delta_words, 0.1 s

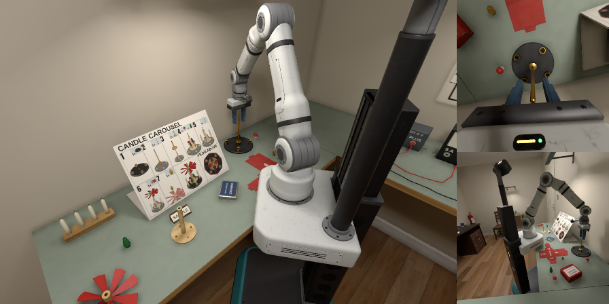R 48 569 1085, 0 100 0, -84 0 -54, 40. Base. Camera 725, 0 58 82, 100 1 0

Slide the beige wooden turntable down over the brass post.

R up 13 tipaway 0 B500500500
